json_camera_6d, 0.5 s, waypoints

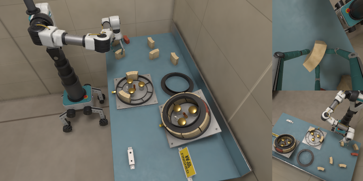R -148 -347 1596, 4 62 78, -60 -61 52, 55, tips 0 -34 199, 29 17 199, -29 17 199. Base. Camera 1086, -4 -62 -78
{"arm": {"position": [-0.148, -0.347, 1.596], "rotation": [-0.799, 0.490, -0.349, -0.600, -0.610, 0.517], "gripper": 0.055, "thumb": [0.000, -0.034, 0.199], "index": [0.029, 0.017, 0.199], "middle": [-0.029, 0.017, 0.199]}, "base": [0.000, 0.000, 0.000]}

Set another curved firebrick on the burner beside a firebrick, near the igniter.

{"arm": {"position": [-0.148, -0.347, 1.597], "rotation": [-0.801, 0.490, -0.344, -0.597, -0.612, 0.518], "gripper": 0.038, "thumb": [0.000, -0.030, 0.199], "index": [0.020, 0.012, 0.199], "middle": [-0.020, 0.011, 0.199]}, "base": [0.000, 0.000, 0.000]}
